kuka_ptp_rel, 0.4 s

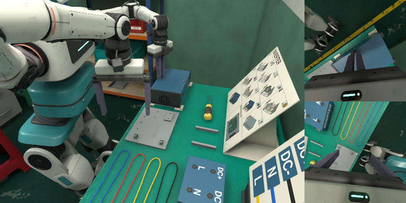R joints 142 45 -127 129 -59 73 -27, 328 -186 189, 0 0 -100, -100 -7 0, 128. L joints 93 56 -93 115 -88 89 -160, 409 237 95, 0 0 -100, 64 77 0, 8. Torso joints 324. Base. Camera 474 -690 579, -10 82 -57, 99 10 -3

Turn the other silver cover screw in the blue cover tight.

R: PTP_REL {A1 -0.39, A2 -0.07, A3 -0.30, A4 0.17, A5 -0.53, A6 -0.48, A7 0.17}
L: PTP_REL {A1 -0.65, A2 -0.51, A3 0.11, A4 -0.36, A5 -0.57, A6 0.20, A7 30.23}
L: GRIP(17.9)
SET_torso({t1 3.4})
